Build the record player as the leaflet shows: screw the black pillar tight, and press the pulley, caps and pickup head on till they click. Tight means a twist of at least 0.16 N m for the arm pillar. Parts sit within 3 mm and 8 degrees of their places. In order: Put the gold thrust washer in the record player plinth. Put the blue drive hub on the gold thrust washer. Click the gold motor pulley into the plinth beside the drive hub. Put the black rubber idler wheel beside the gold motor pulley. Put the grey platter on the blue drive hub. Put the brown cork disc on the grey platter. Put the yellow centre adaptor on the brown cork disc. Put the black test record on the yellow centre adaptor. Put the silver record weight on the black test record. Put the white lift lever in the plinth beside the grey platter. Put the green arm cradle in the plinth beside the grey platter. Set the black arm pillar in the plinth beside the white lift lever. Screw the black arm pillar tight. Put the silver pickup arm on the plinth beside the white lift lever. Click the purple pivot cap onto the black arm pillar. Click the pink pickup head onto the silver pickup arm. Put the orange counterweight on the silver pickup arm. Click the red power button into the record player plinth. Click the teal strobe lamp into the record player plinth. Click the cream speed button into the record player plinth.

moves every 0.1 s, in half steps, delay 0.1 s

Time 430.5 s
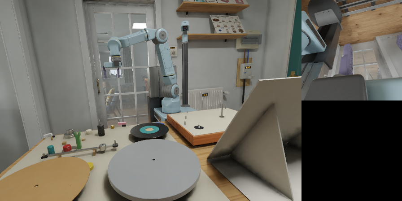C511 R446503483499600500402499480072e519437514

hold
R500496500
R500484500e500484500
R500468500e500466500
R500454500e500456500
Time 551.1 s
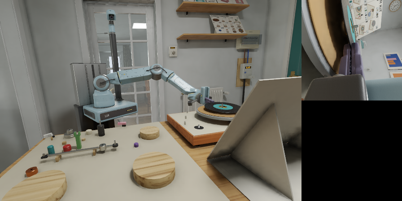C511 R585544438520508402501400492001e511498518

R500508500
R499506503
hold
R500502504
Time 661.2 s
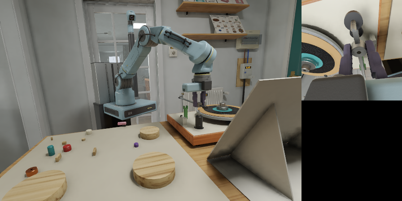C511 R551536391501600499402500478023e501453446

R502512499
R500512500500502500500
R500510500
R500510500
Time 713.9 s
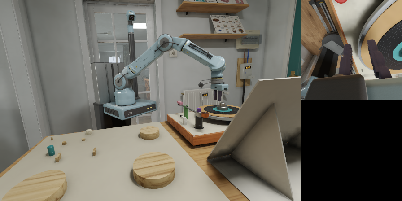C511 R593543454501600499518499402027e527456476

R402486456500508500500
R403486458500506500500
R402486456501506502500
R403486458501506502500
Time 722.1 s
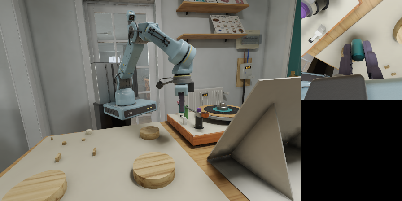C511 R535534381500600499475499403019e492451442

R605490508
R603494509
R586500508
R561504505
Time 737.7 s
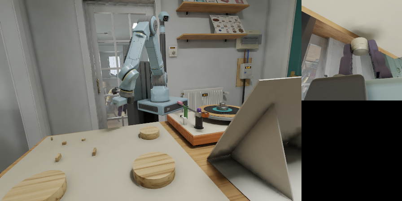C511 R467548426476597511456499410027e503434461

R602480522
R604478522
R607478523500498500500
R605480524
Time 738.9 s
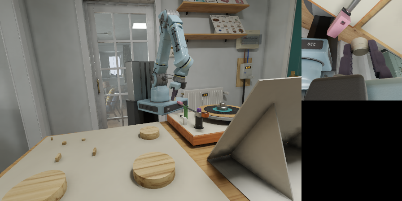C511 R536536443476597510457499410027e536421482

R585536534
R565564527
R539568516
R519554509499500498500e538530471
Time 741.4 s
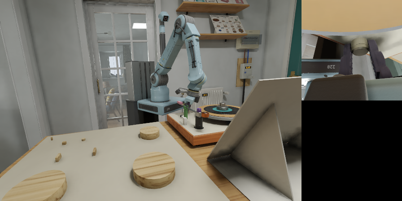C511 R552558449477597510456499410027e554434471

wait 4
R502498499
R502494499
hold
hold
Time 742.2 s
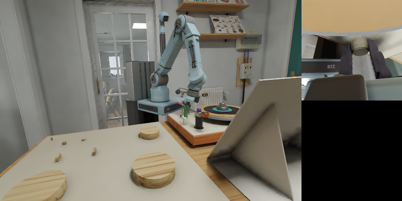C511 R552558449477597510457499410027e553434471

R500500500
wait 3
R500500500500500500510
R500500500500500500509
hold
hold
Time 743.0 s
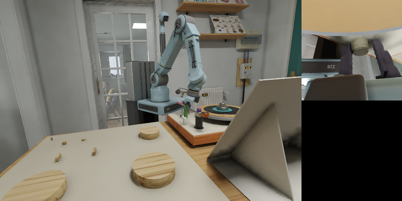C511 R552558449477597510457499410036e554434471

R500498500
R501496502
R503494501
hold
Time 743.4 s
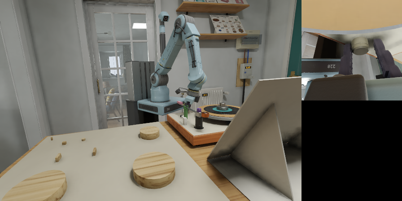C511 R552557449477597510457499410036e553433472

hold
hold
R498466501
R498432501
R499418503
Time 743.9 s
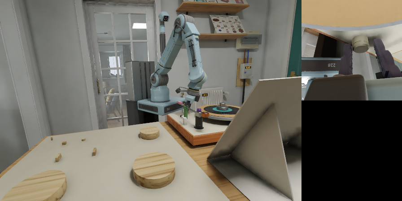C511 R552552449477597510457499410036e550428477

R502420499502500499536
R501424497
R500428500
R500442500
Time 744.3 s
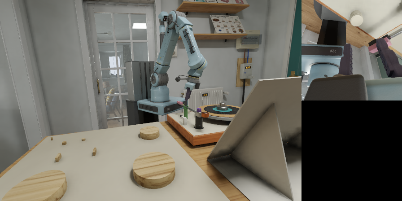C511 R552535449477597510457500410052e541420488

R500458500
R500480500
hold
hold
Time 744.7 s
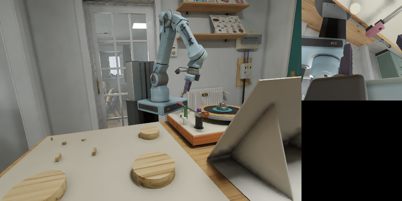C511 R552528449477597511456500410072e539418492

R500500500
R499500498498502501500
R494504496497514497500
R488510492493528494500
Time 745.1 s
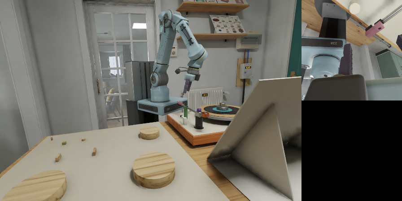C511 R551528449478597510453499412072e538418491

R485514491493534494500
R487514490493536494500
R487512490491536493500
R485512491491536493500
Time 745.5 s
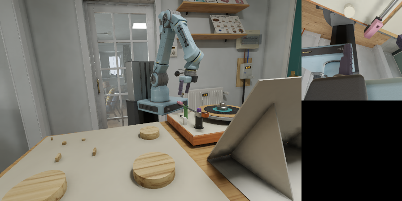C511 R549531447485598510434497425072e538419490

R485512491491534493500
R486514488491534493500
R486512488492536492500
R487512490493536494500
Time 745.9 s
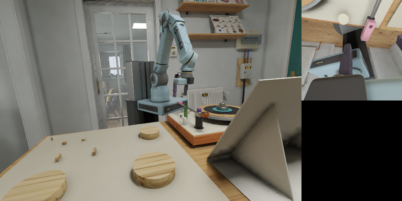C511 R546533445492600506416497445072e536419489

R485514491491534495500
R487516490491532493500
R487522490493530494500
R491528493496524495500
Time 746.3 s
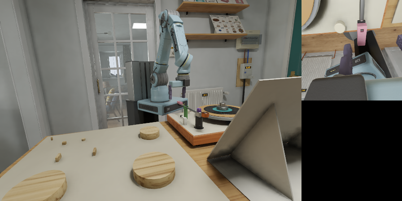C511 R543537443499600502405499469072e535419487

R494532496497514497500
R497528499497506499500
R500518500
R500506500
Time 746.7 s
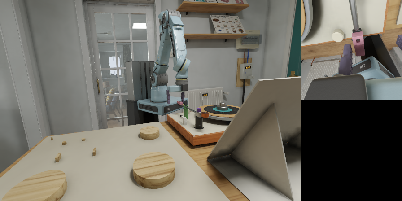C511 R542543442500600500402500478072e536422482

R500500500500500500500
hold
R500500500
R496500500
R491500499
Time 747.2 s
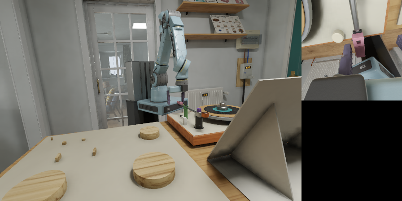C511 R542543442500600500402500478072e536422481

R490500498
R490500498
hold
hold
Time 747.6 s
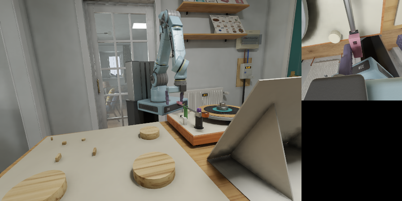C511 R540543441500600500402500478072e535422481

hold
R507494501
R512486502
R510472502
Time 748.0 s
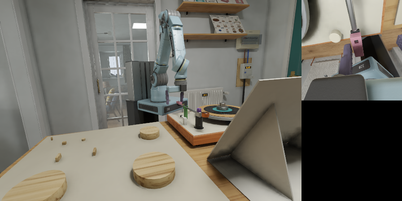C511 R541542442500600500402500478072e535422482

R503460503
R498446505
R498438510
R497430514
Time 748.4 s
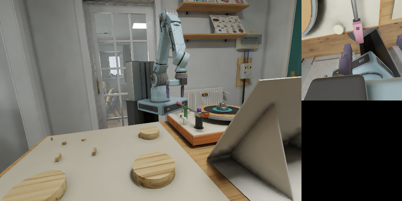C511 R541530443500600500402500478072e532417493

R496428517
R496436517
R496450512
R498472505
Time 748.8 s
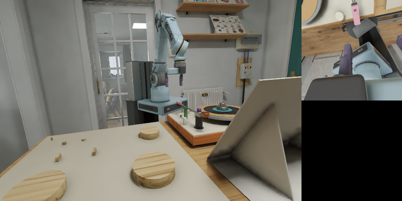C511 R540517447500600499402500478072e525412505

hold
hold
hold
hold
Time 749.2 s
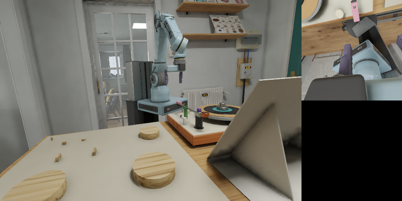C511 R540516447500600500402500478072e525412506

hold
hold
hold
hold
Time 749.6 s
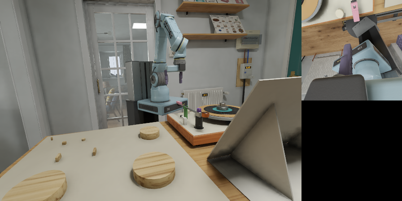C511 R540516447500600500402500478072e525412506

hold
hold
hold
hold
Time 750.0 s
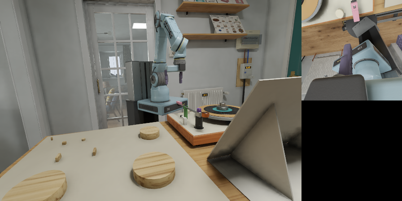C511 R540516447500600500402500478072e525412506

done
